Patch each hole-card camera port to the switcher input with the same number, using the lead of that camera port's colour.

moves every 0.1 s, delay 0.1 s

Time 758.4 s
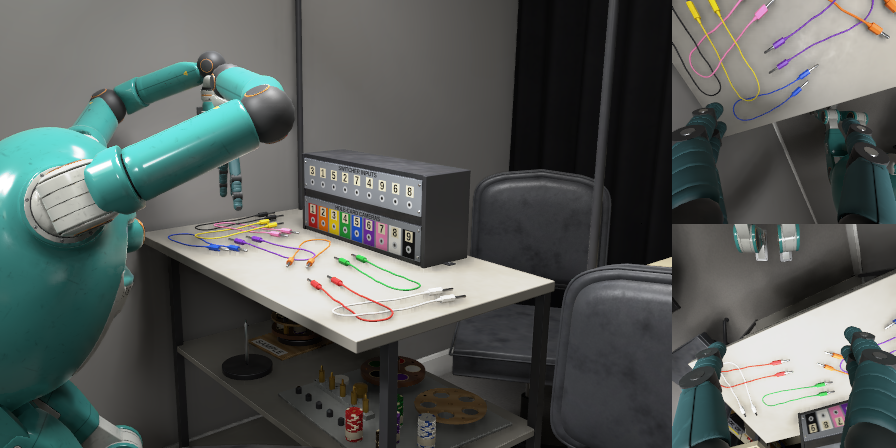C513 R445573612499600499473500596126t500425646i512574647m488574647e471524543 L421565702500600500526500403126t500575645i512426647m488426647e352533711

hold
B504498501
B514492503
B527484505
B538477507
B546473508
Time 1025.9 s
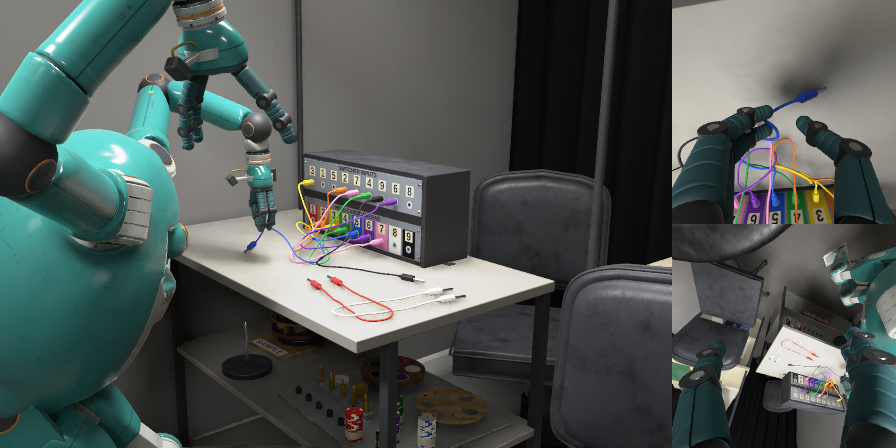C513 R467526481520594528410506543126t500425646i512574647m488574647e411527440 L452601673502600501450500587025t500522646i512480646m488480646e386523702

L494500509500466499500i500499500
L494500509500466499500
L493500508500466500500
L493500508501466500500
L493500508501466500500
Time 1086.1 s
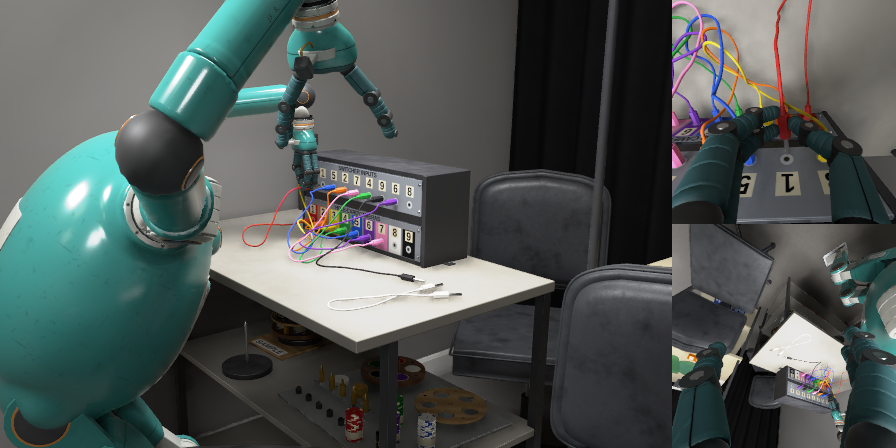C513 R499526492515594531404506526126t500425646i512574647m488574647e451527442 L479585721502600502449500586007t500512644i512488646m488489646e405536705

L504500503501502499500
L504500503
L504500503
L504500503
L504500503
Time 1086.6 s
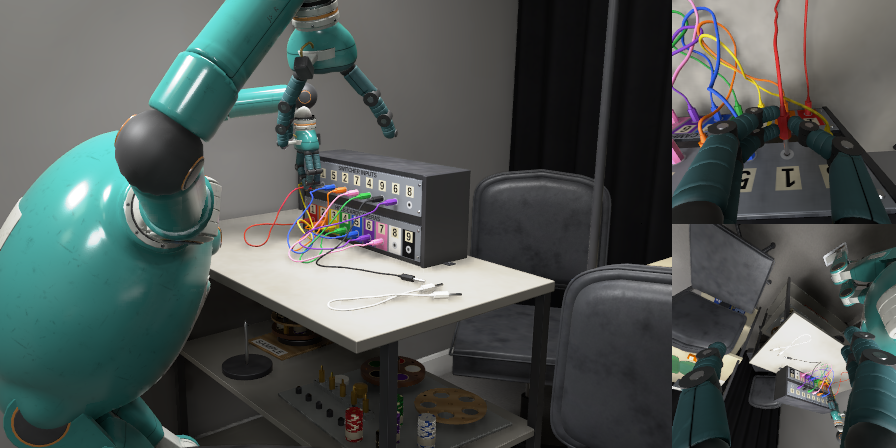C513 R499526492515594531404506526126t500425646i512574647m488574647e451527442 L481585722503600502451499587007t500512644i512488646m488489646e406536705

L504500503
hold
hold
hold
hold
L504500503
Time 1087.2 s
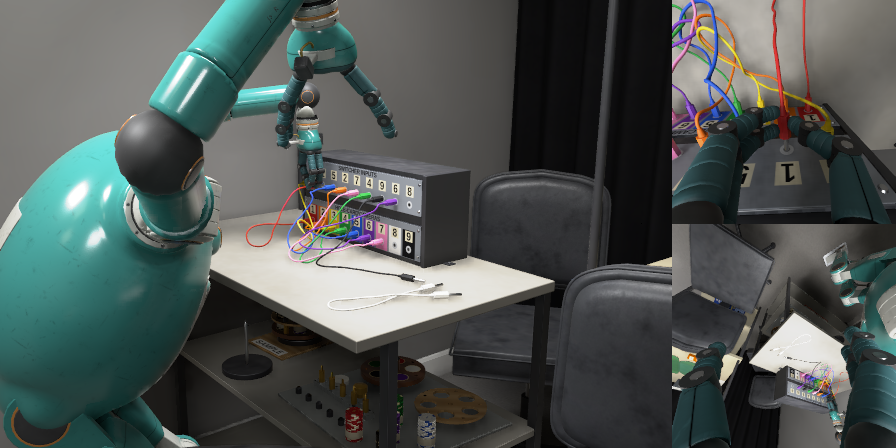C513 R499526492515594531404506526126t500425646i512574647m488574647e451527442 L482585723503600502451500587007t500512644i512488646m488489646e408536705

L507500506
L509500507
L510500507t500478488i500520490m500521490
L510501507t500475487i500522489m500523489
L511501508t500472484i500524487m500525487
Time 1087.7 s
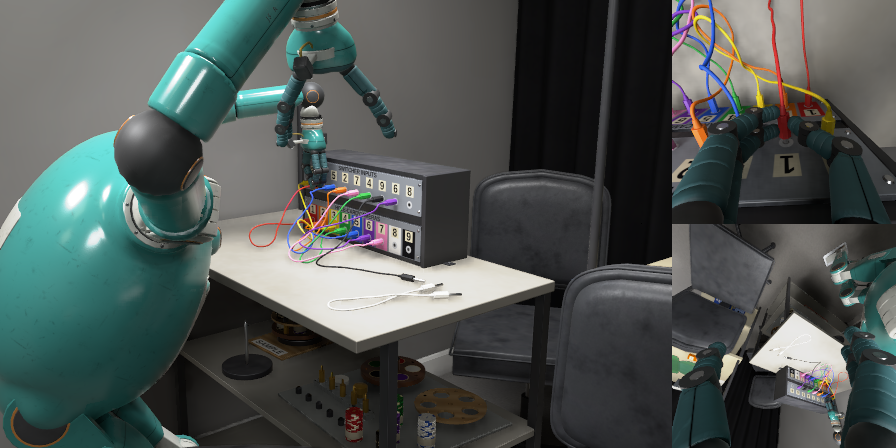C513 R498526491515594531404506526126t500425646i512574647m488574647e451527442 L485585725503600502451500587007t500512644i512488646m488489646e412537705

L511501509
L511501508e509498498
L509501506e506497498
L508501506t500472483i500523488
hold
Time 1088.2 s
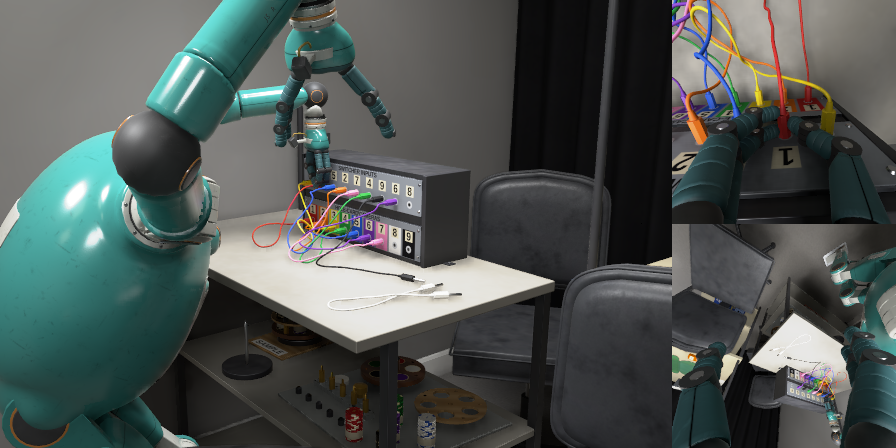C513 R498526491515594531404506526126t500425646i512574647m488574647e451527442 L487585727502600502451500587006t500512644i512488646m488489646e415536705

hold
L503501502
L499501498
L498501498
hold
hold
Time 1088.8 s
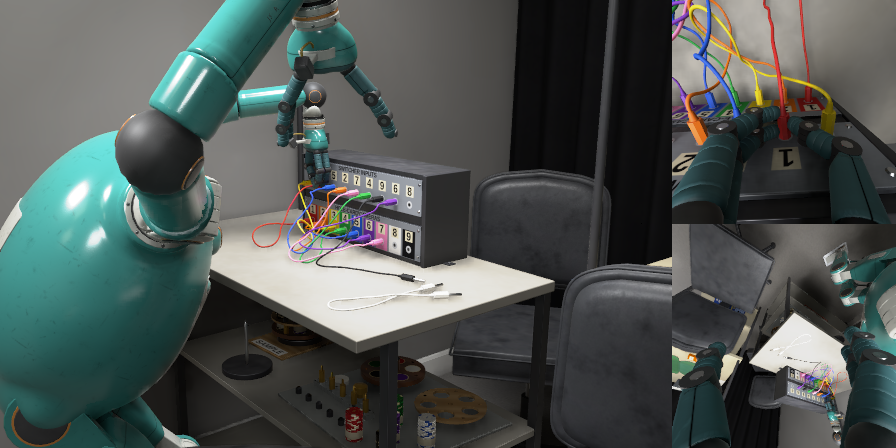C513 R499526492515594531404506527126t500425646i512574647m488574647e451527442 L487585727503600503451499587006t500512644i512488646m488489646e413536705

Lt500478488i500517492m500519491
Lt500492497i500506498m500507498
Lt500501500i500499500m500499500
Lt500502500i500498500m500498500
Lt500502500i500497500m500497500
Lt500502500i500497500m500497500
hold
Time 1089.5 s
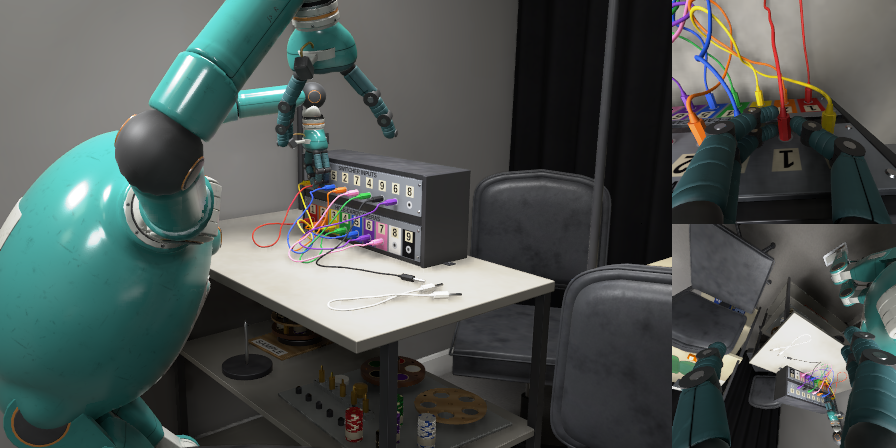C513 R499526492515594531404506526126t500425646i512574647m488574647e451527442 L487585726503600503451499587012t500515645i512486646m488486647e413536705

hold
Lt500503500i500497500m500496500
L500496500t500504500i500496500m500495500
L500492500t500504500i500496500
L501486496t500503501m500497500
L501482491
L503486478i500499500
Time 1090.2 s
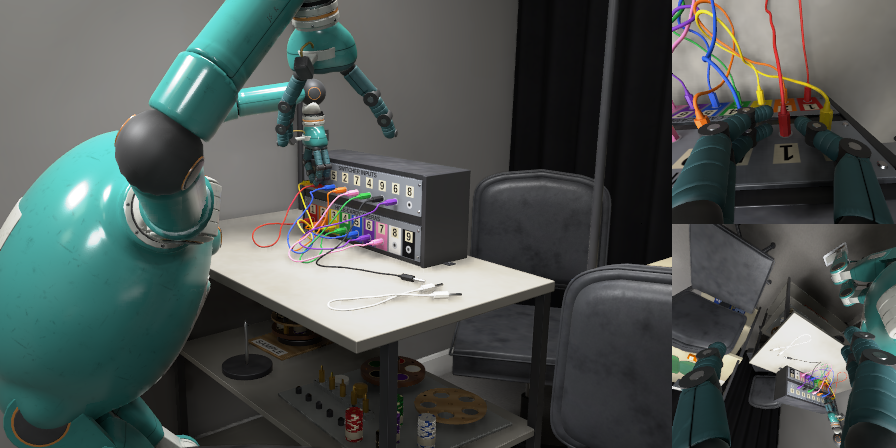C513 R499526492515594531404506526126t500425646i512574647m488574647e451527442 L487582726503600502451500587024t500521645i512480646m488480647e413535705

L506493465500499500500t500501500
L510497455500498500500
L514499450500497500500
L517500448e515495496
L519500448499498499500e521493494
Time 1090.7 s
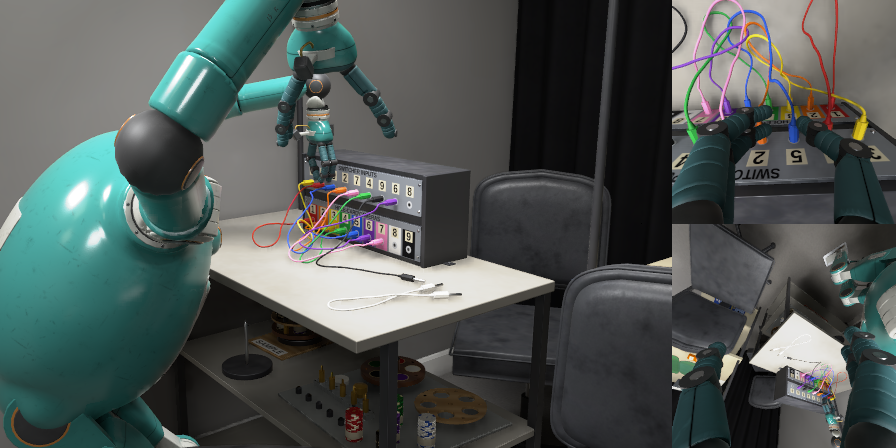C513 R498526492515594531404506526126t500425646i512574647m488574647e451527442 L490578709503600503449499586026t500522646i512479646m488479647e415534704

L521500449499497499500
L523500450499497500500
L525500451499498500500
L527500452500498500500
L529500453500498500500e539495481
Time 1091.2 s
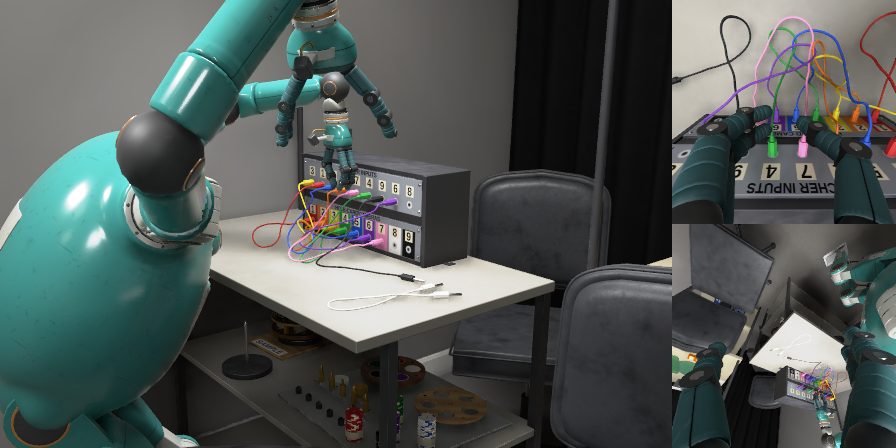C513 R499526492515594531404506526126t500425646i512574647m488574647e451527442 L502578678504600503445500583026t500522646i512479646m488479647e430532700

L531500454499497499500e538494478
L533503456499497499500e539497475
L535507459500498500500
L537517465500498500500
L536529471500498499500
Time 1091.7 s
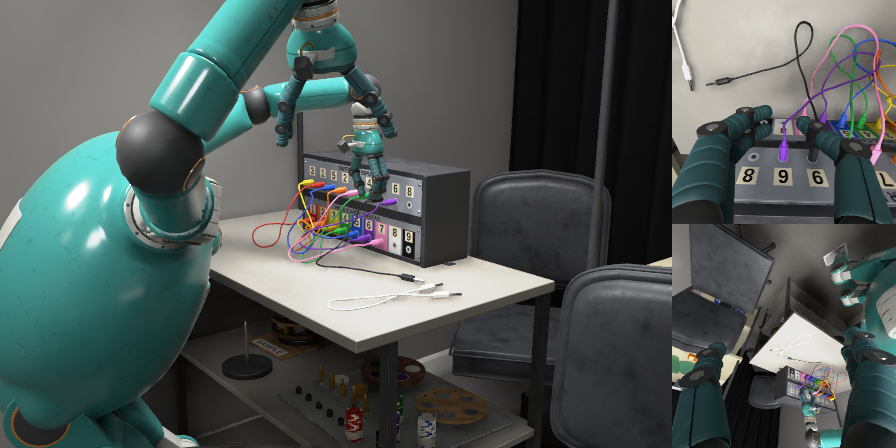C513 R498526492515594531404506526126t500425646i512574647m488574647e451527442 L517578656503600503441500581026t500522646i512479646m488479647e452530687

L527537481
L517539491
L508537497e506514498
L503533500
L500522500
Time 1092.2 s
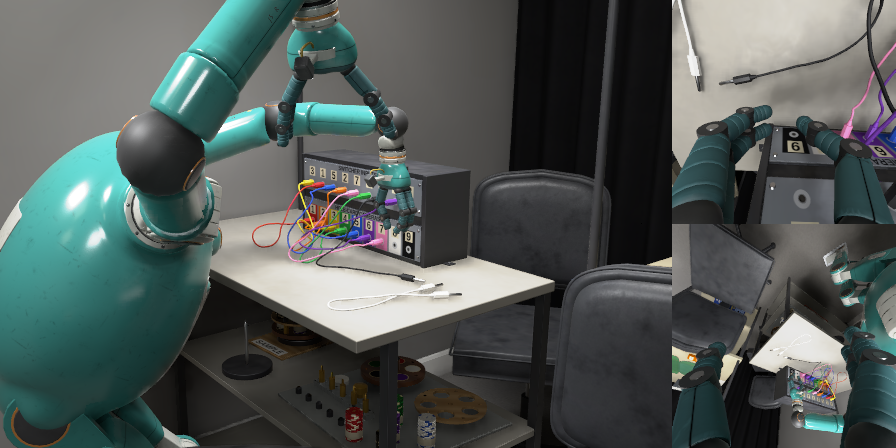C513 R499526492515594531404506526126t500425646i512574647m488574647e451527442 L532598644503600503439500579026t500522646i512479646m488479647e464539678

L499512500
L500504500
L500501500500499500500
hold
hold
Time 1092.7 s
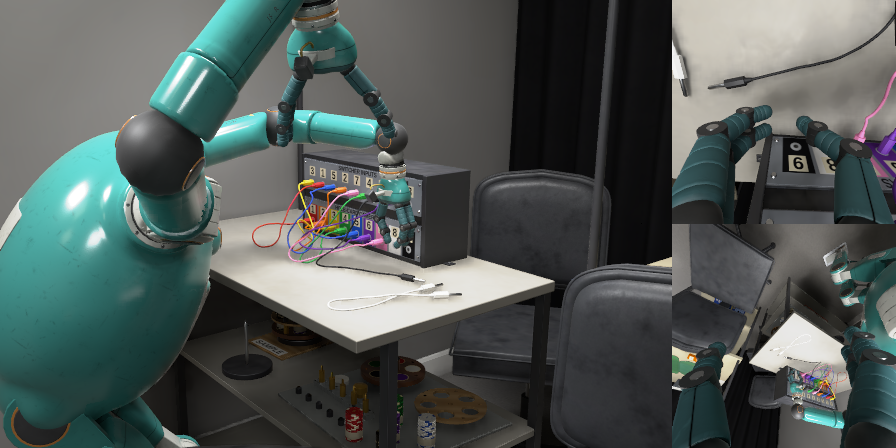C513 R499526492515594531404506526126t500425646i512574647m488574647e451527442 L532604644504600503439500579026t500522646i512479646m488479647e464542679

B499500499
B498498490
B495495475
L500499499 B492492458
B490489445
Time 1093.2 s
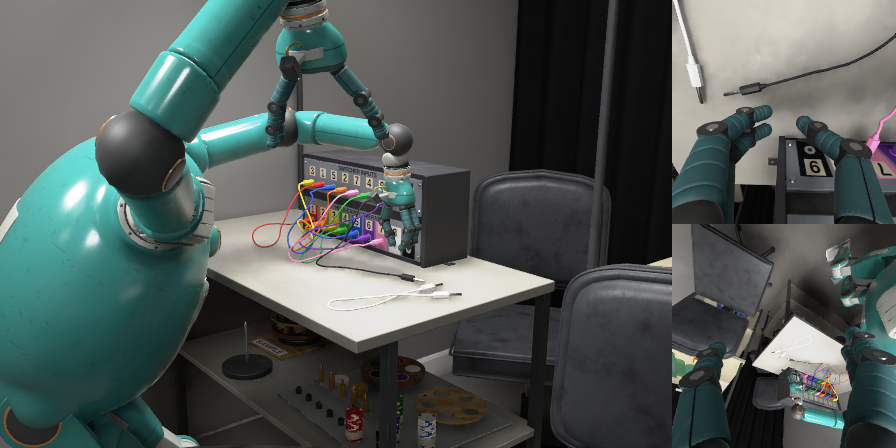C513 R494526485516594530405506531126t500425646i512574647m488574647e446527439 L535604636504600502442500582026t500522646i512479646m488479647e468542675

B489488438
B488488437
B489489441
B491490451
B493493466
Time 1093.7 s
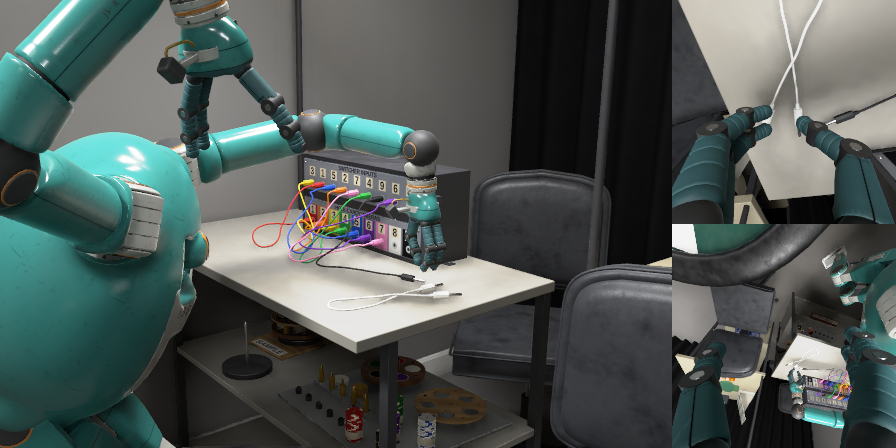C513 R469526458523594526415506552126t500425646i512574647m488574647e413527425 L543604596504600502463500593026t500522646i512479646m488479647e487542650

B497497483
hold
hold
hold
hold
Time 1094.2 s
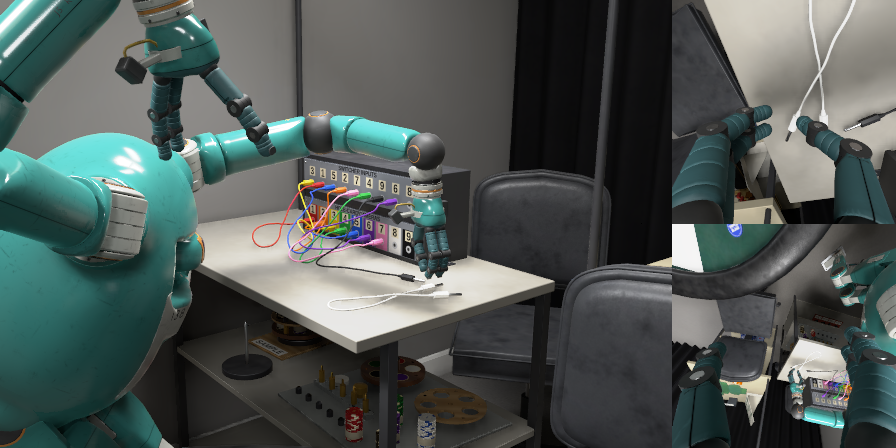C513 R464526454524594525417506556126t500425646i512574647m488574647e402527422 L544604588504600502467500594026t500522646i512479646m488479647e491542642

L501500500
L504500502
L511500504
L516500506501500499500
L519503507
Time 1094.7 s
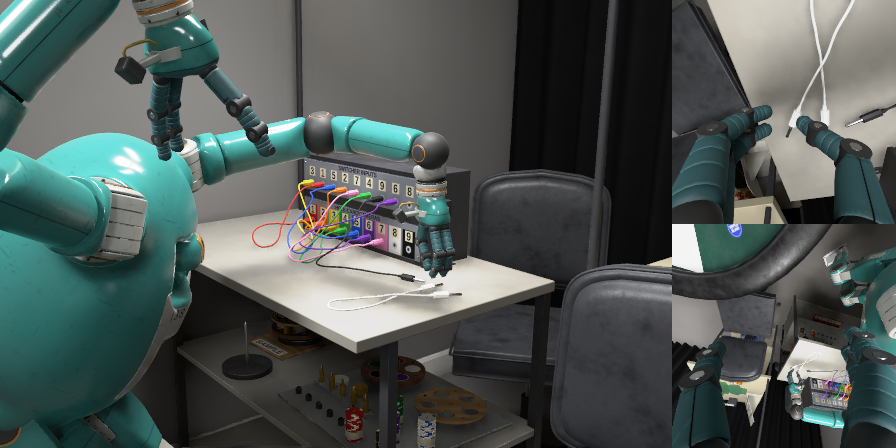C513 R464526454524594525417506556126t500425646i512574647m488574647e402527422 L547604589505600501467500594026t500522646i512479646m488479647e491542641

L519507508500500499500
L515515506500500499500
L510520504
L505517501
L501510501
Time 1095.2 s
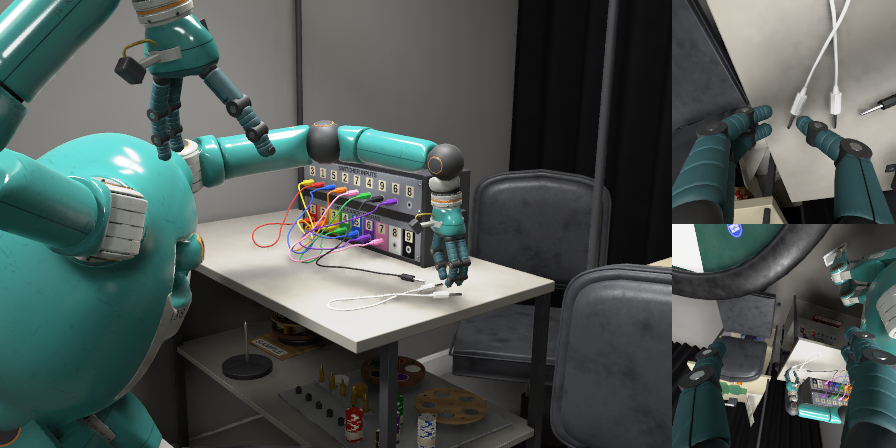C513 R464526454524594525417506556126t500425646i512574647m488574647e402527422 L555611592506600502467500594026t500522646i512479646m488479647e493547637

hold
L500501500500500499500
hold
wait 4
L500500501
hold
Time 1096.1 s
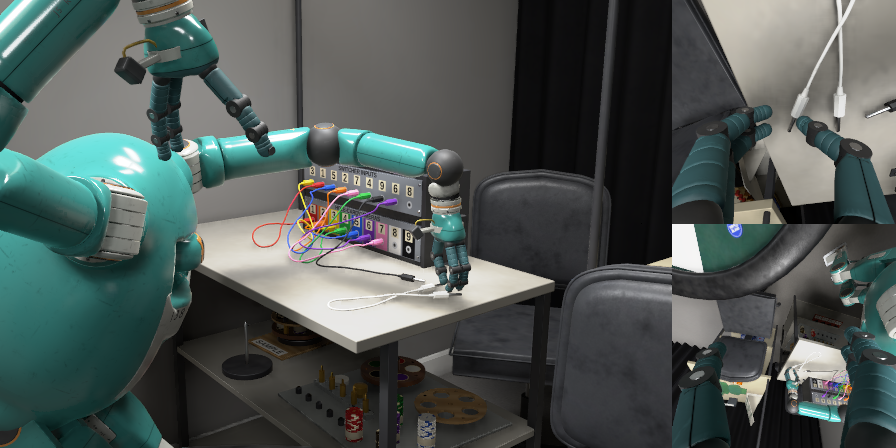C513 R464526454524594525417506556126t500425646i512574647m488574647e402527422 L555613592507600502467500594026t500522646i512479646m488479647e493548638

hold
hold
L499502501500502500500
L498503501500504500500
L496505503500507500500
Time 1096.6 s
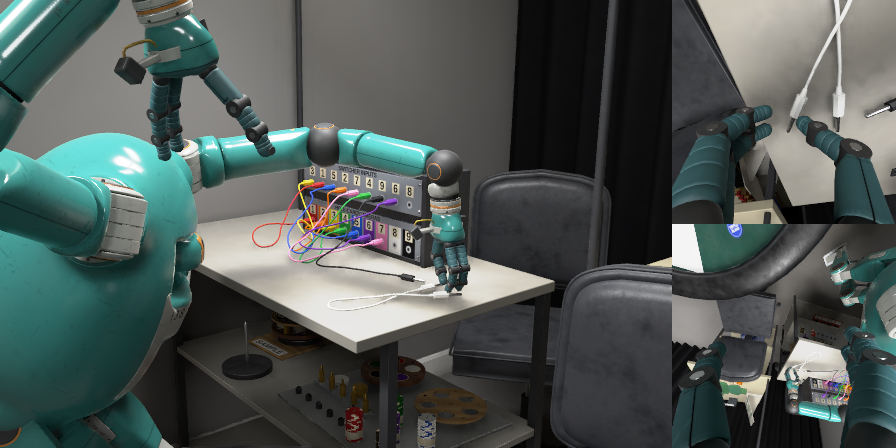C513 R464526454524594525417506556126t500425646i512574647m488574647e402527422 L555613592507600502469500595026t500522646i512479646m488479647e493549638

L494506505500511500500
L493507506501514501500e496499509
L492507506501514500500
L493507504500512500500
L495507505500510501500
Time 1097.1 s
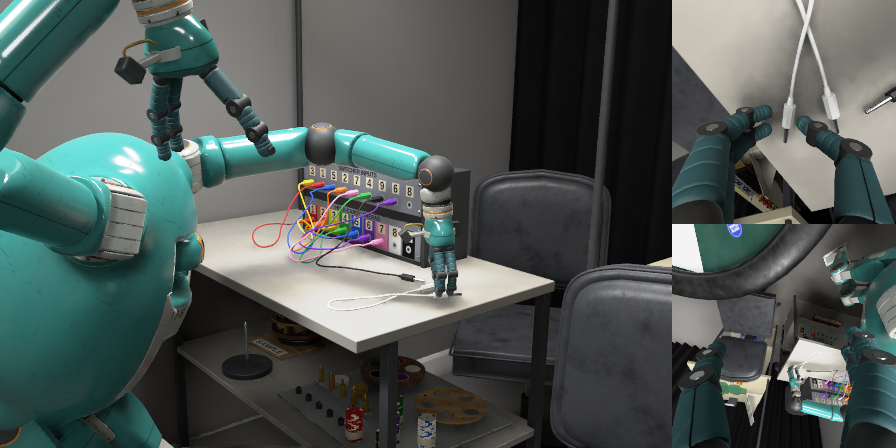C513 R464526454524594525417506556126t500425646i512574647m488574647e402527422 L552617595507600501490500600026t500522646i512479646m488479647e492549643

L498506502
L499505501500502500500
L500504500
hold
L500501500
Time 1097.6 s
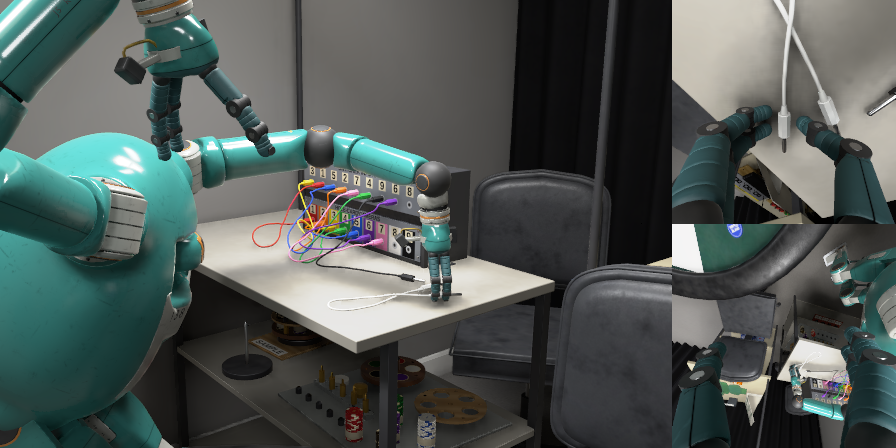C513 R464526454524594525417506556126t500425646i512574647m488574647e402527422 L551619596507600500498500600026t500522646i512479646m488479647e491550645

Lt500496500i500503501m500505500
Lt500495500i500504501m500506500
Lt500495500i500504500m500506500
Lt500495500i500506500m500506500
Lt500495500i500506500m500506500
Lt500495500i500505500m500506500
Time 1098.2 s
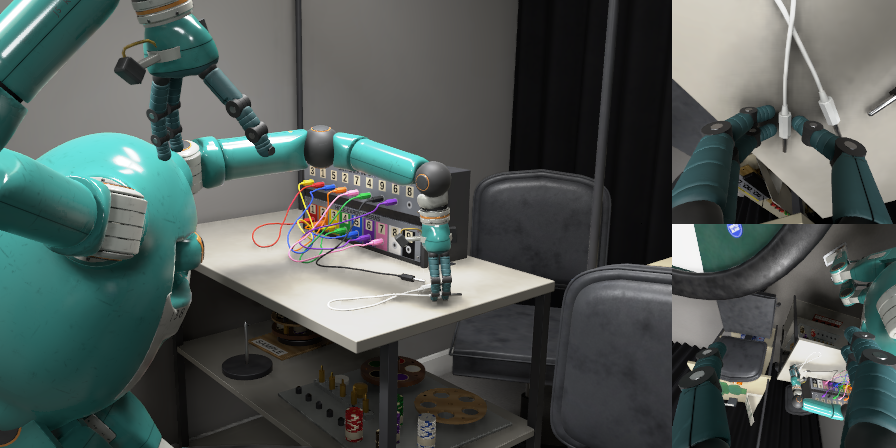C513 R463526454524594525417506556126t500425646i512574647m488574647e402527422 L551619596507600500498500600015t500517646i512483647m488485647e491551645

Lt500500499i500506500m500501500
Lt500498500i500501500m500503499
Lt500486494i500509496m500511495
Lt500475487i500517491m500520490
Lt500468480i500524487m500526486
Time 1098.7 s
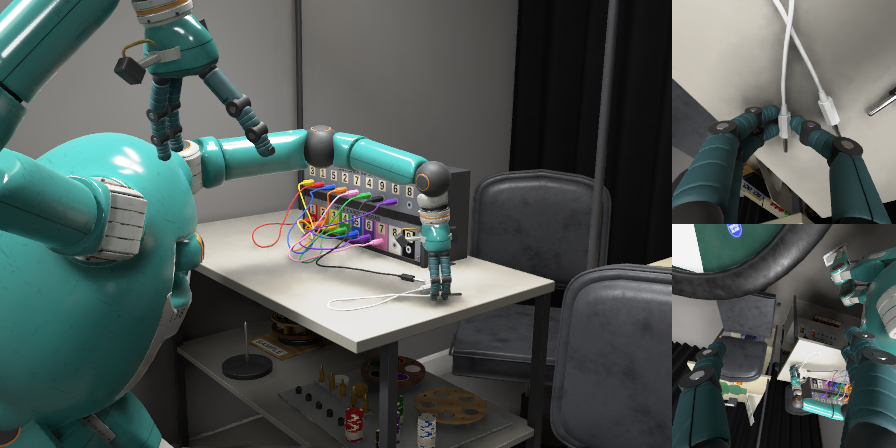C513 R463526454524594525417506556126t500425646i512574647m488574647e402527422 L551619596507600500498500600009t500514646i512487647m488488647e491550645

Lt500472483i500521489m500524488
Lt500478489i500516493m500519491
Lt500479490
Lm500519492
L500500500
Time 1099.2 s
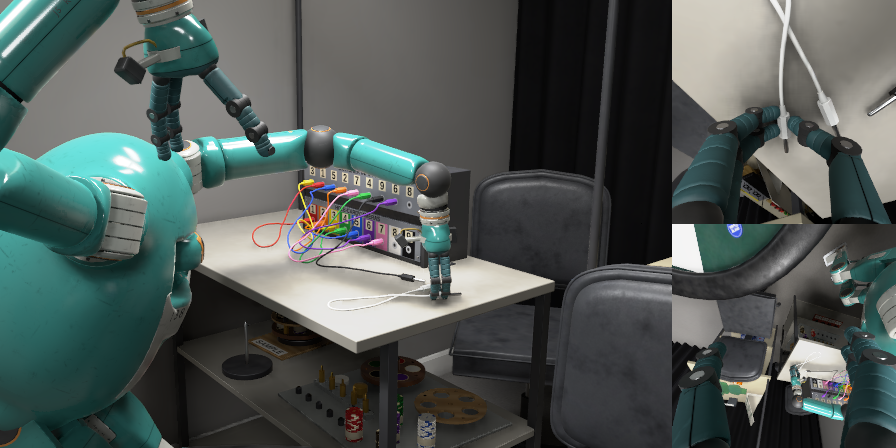C513 R463526454524594525417506556126t500425646i512574647m488574647e402527422 L551619596507600500498500600006t500512645i512488646m488489646e491551645

L499496501
L498490502
L496481503
L493474506500499500500
L489472511503497501500
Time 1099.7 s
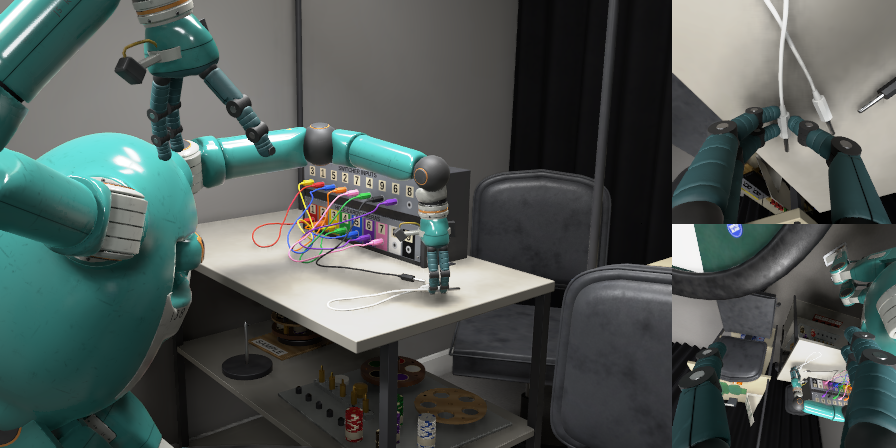C513 R464526454524594525417506556126t500425646i512574647m488574647e402527422 L550616596507600501498500600006t500513645i512488646m488489647e490548646

L485473516506495503500
L482480520509493505500e495484505
L479488525511490505500e494486505
L477495529512490505500e493489508
L475501533512490506500
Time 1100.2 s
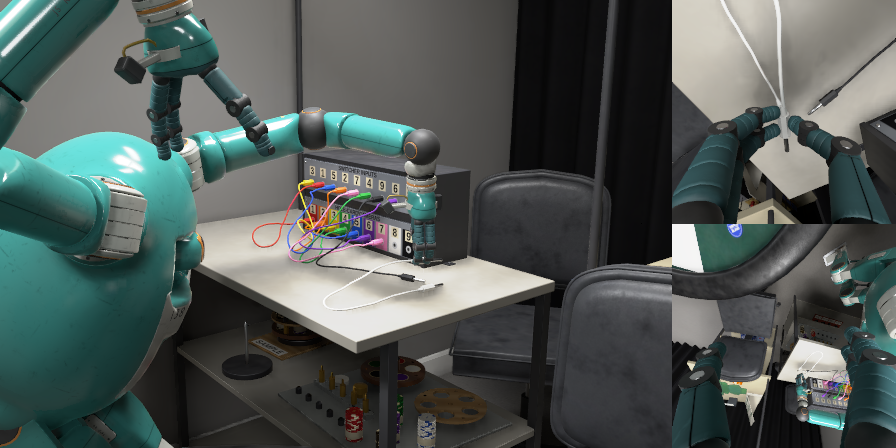C513 R464526454524594525417506556126t500425646i512574647m488574647e402527422 L541603607501599514487486598006t500513645i512488646m488489647e486540651

L474504536512490505500t500477488m500520491
L473508537513490505500t500479489m500518491
L474510538513490506500
L475511538512490506500
L477511538512490505500
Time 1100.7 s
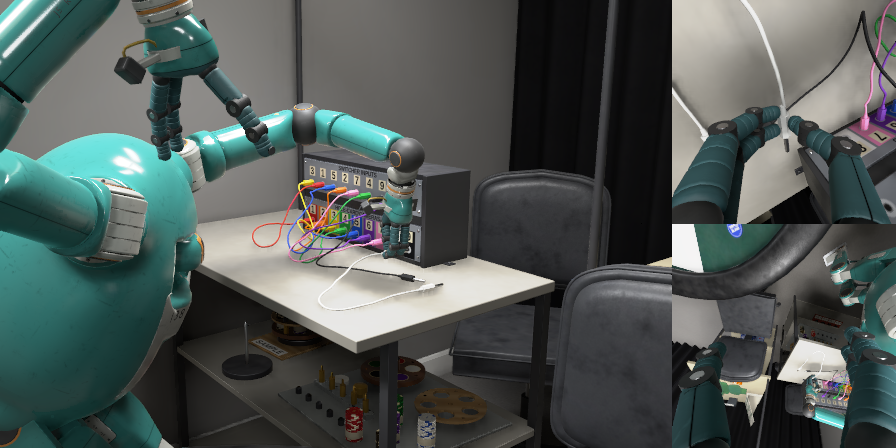C513 R463526454524594525417506556126t500425646i512574647m488574647e403527422 L526605627487593536472462588006t500513645i512488646m488489647e481539658

L480510537512490505500e493500509
L487509536509492504500
L495507535506495503500
L502507532504498502500
L508505526
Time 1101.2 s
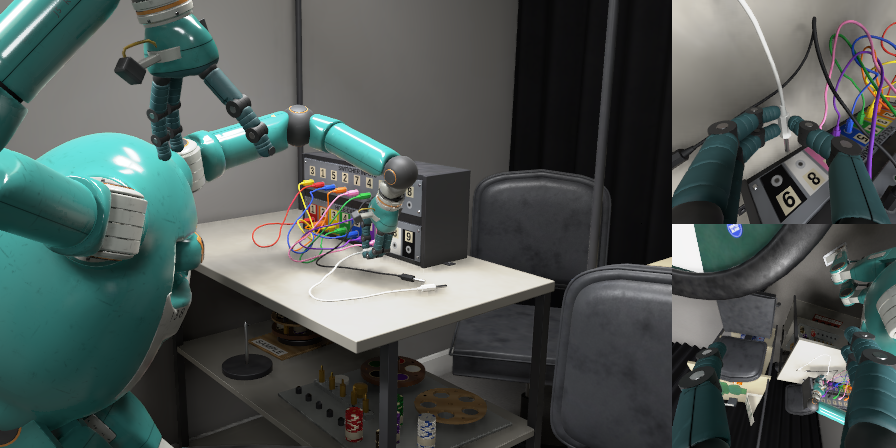C513 R464526454524594525417506556126t500425646i512574647m488574647e402527422 L517610648473583548462445574006t500513645i512488646m488489647e477541664

L510503520500500500500
L510502516
L508501511
L506500507
L503500503
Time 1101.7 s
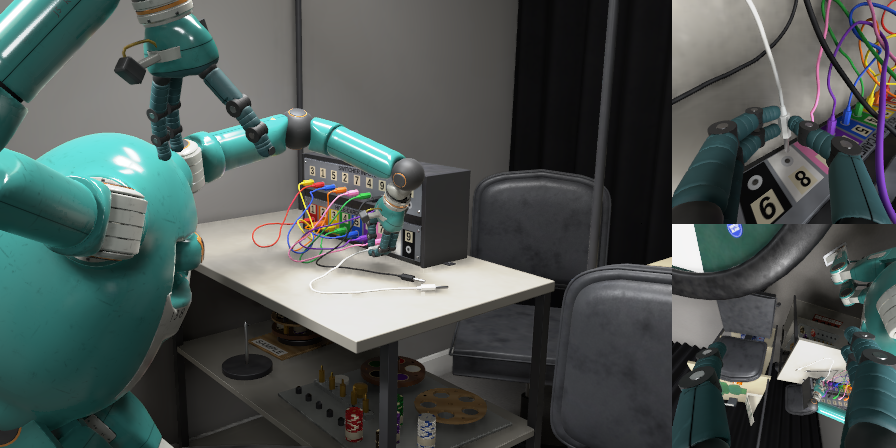C513 R464526454524594525417506556126t500425646i512574647m488574647e402527422 L522612658472583549462444574006t500513645i512488646m488489647e476543666

hold
hold
L500500500
L502500501
L504500502501500499500
L505500502
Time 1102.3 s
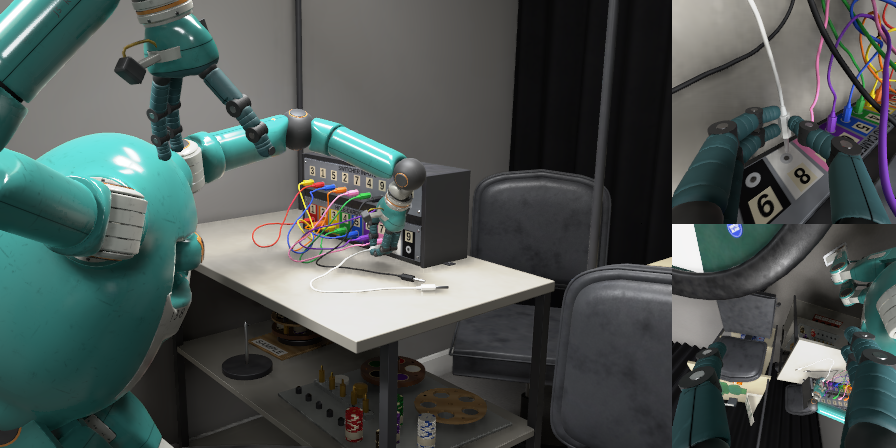C513 R464526454524594525417506556126t500425646i512574647m488574647e402527422 L523612659473583549462444574006t500513645i512488646m488489647e476543666

L505500502
L504500503500500499500
L504500503
L504500503
L504500503
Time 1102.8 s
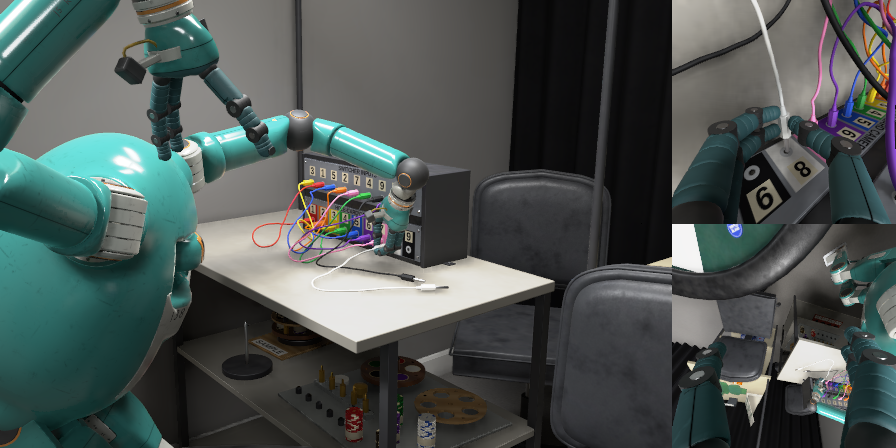C513 R464526454524594525417506556126t500425646i512574647m488574647e402527422 L526612661474583550461444573006t500513645i512488646m488489647e477543665

hold
hold
Li500515494m500519491
hold
L501500500
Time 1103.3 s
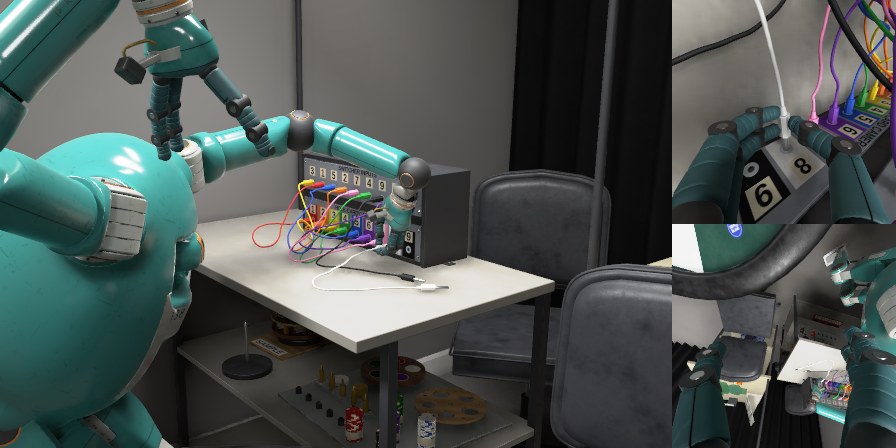C513 R464526454524594525417506556126t500425646i512574647m488574647e402527422 L527613661474583550462444573006t500512645i512488646m488489647e477544665

L504500503t500476487i500518492m500521489
L507500506t500477487i500517492
L509500506t500479489i500515493m500519491
L509500507t500477488i500516493m500520490
L509500507t500475486i500519492m500522489
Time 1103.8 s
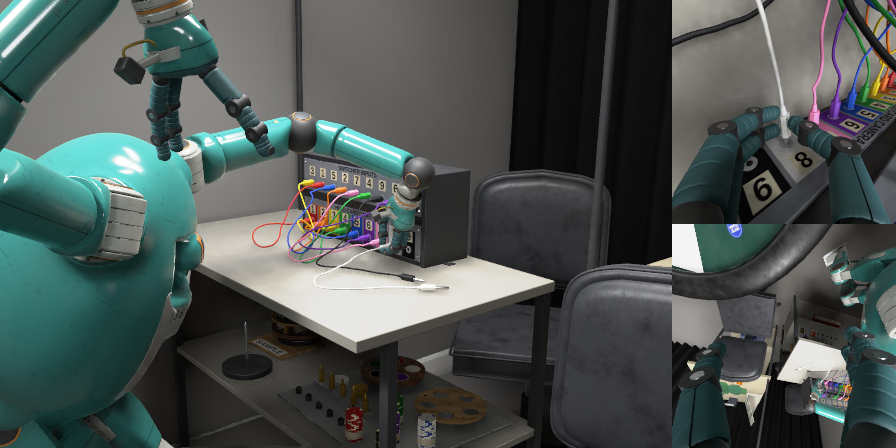C513 R463526454524594525417506556126t500425646i512574647m488574647e402527422 L529613663474583550462444573006t500512645i512488646m488489647e479544663

L509499507t500472484i500521490m500525487
L511499508t500471482i500523489m500526486
L511500508
L509500507
hold
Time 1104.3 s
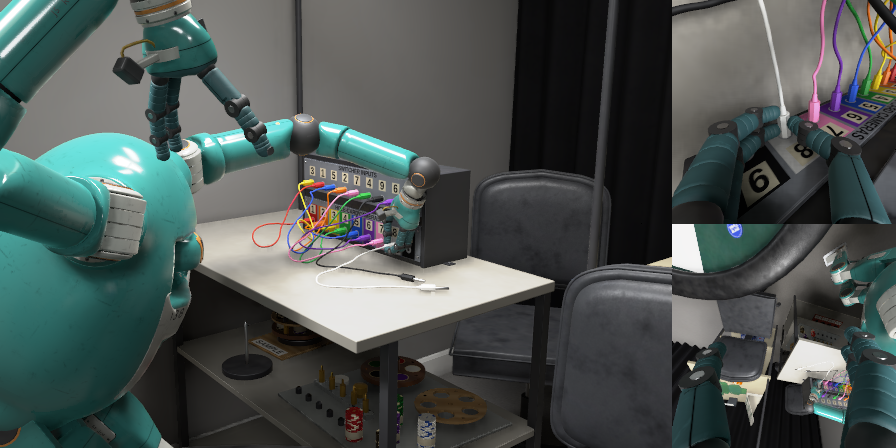C513 R463526454524594525417506556126t500425646i512574647m488574647e402527422 L532613665473583549462444573006t500512645i512488646m488489647e480546662

hold
hold
L502499501
L498499499
L498500498
hold
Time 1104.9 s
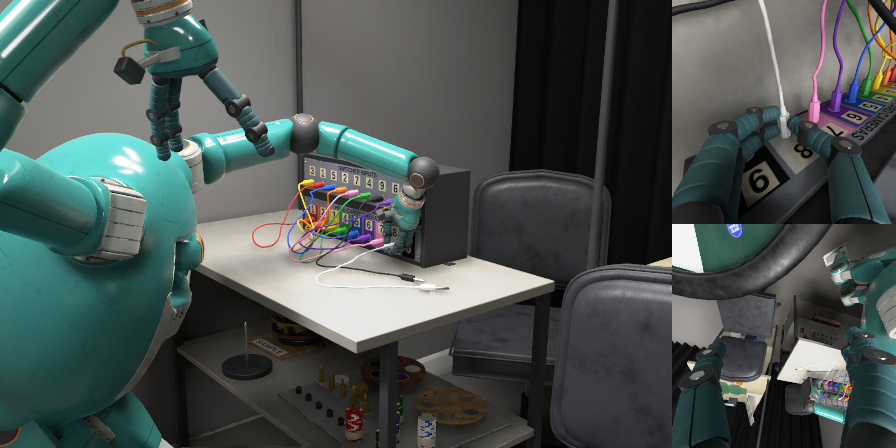C513 R463526454524594525417506556126t500425646i512574647m488574647e402527422 L532613665474583550462444573005t500512645i512488646m488489647e480545663

hold
hold
L500500500
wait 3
Lt500475486i500519491m500522489
Lt500489495i500508497m500510496
Lt500501500i500499500m500499500
Lt500502500i500498500m500498500
Lt500502500i500497500m500497500
Lt500503500i500497500m500497500
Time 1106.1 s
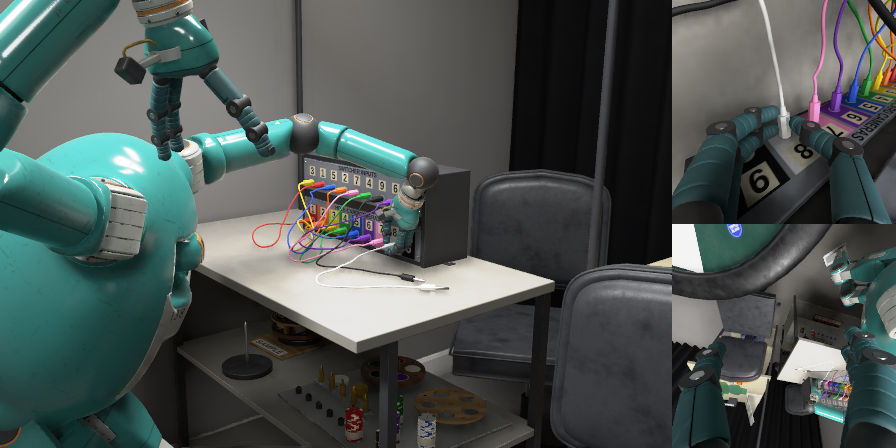C513 R464526454524594525417506556126t500425646i512574647m488574647e402527422 L532613665474583550462444573011t500515645i512486646m488487647e479545663

Li500497500m500497500
Lm500496500
Lt500501500
Lt500501500i500499500
Lt500503500i500498500m500498499
L500497498t500505500i500496500m500497499
L500494495m500497500
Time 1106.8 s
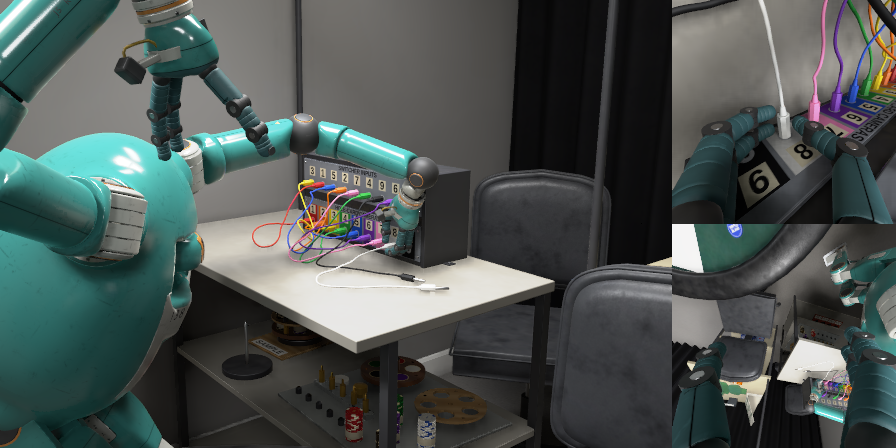C513 R464526454524594525417506556126t500425646i512574647m488574647e402527422 L532613665474583550461444573019t500518645i512483646m488482647e479545663

L500489490
L499485486
L494484481
L487485477
L480488475e495485501
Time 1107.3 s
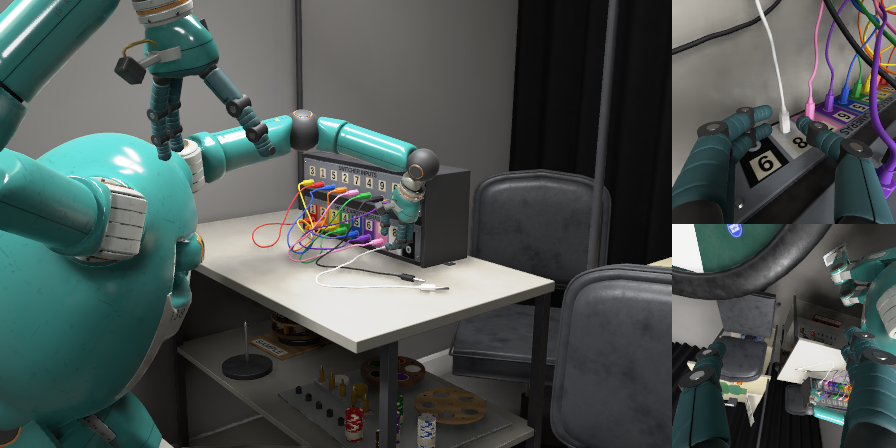C513 R464526454524594525417506556126t500425646i512574647m488574647e402527422 L531607660474583550462444573026t500522645i512479647m488479647e480543662

L476491474e495480499
L482491482e496484499
L493491493e498489498
L500488498499501500500e498490498
L503483497498502500500e498488497
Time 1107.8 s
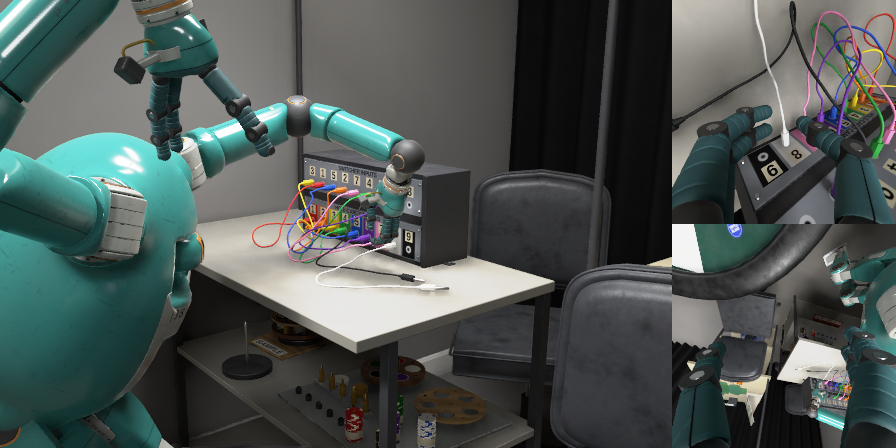C513 R463526454524594525417506556126t500425646i512574647m488574647e402527422 L521601649474582550462443573026t500522645i512479647m488479647e477535662

L506484491495509498500e496485498
L509491484492518496500e492488503
L512497480487527495500e488493510
L515499477482534495500
L516504476480537496500
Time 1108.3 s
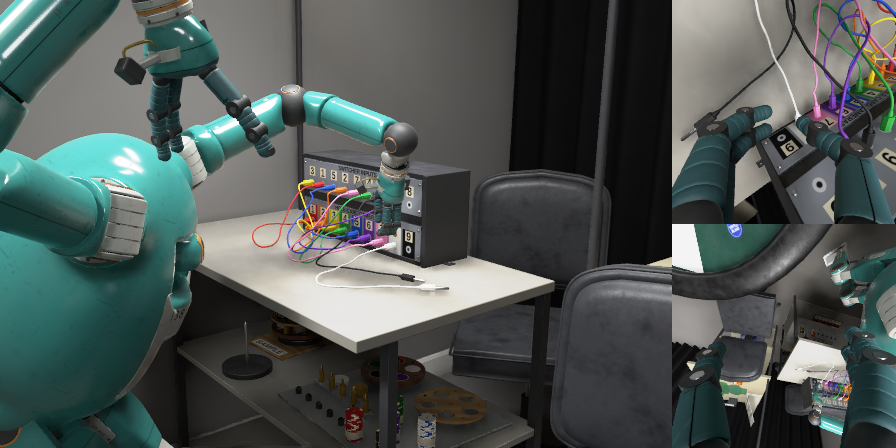C513 R464527454524594525417506556126t500425646i512574647m488574647e403527422 L526595642491589544480455587026t500522645i512479647m488479647e474529663

L517511476479537499500
L517520477480536502500
L516528479482533504500
L512531484486525504500
L507529490491516502500
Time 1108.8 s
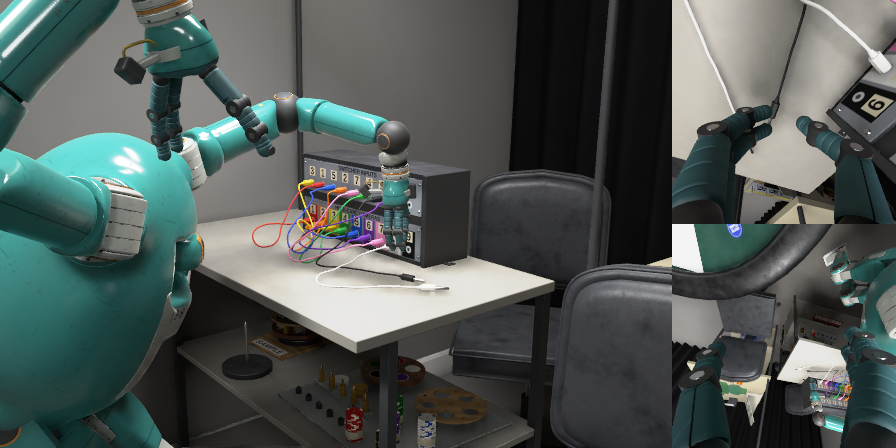C513 R463526454524594525417506556126t500425646i512574647m488574647e402527422 L535603628508599506542491590026t500522645i512479647m488479647e470535669

L503520496496508501500
L501511499
L500505499
hold
hold
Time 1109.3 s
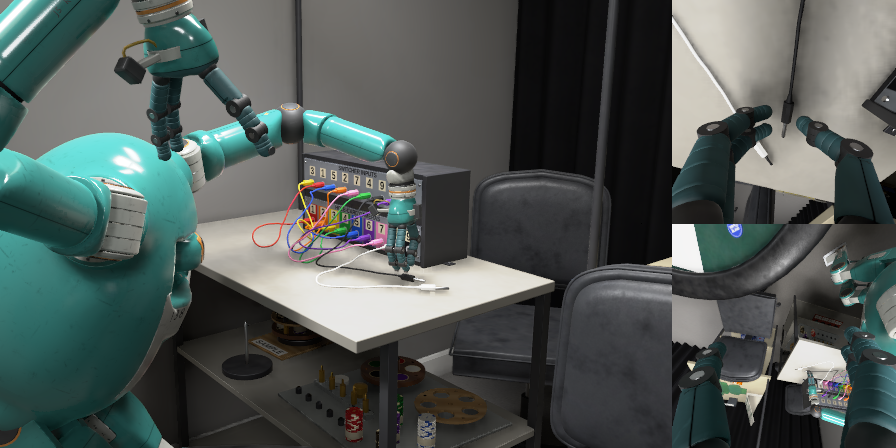C513 R463526454524594525417506556126t500425646i512574647m488574647e402527422 L537613625506600496556500583026t500522645i512479647m488479647e473540669

L500502502500503500500
L500505503500506500500
L500509504500508500500
L500511504500509500500
L500511503500507500500
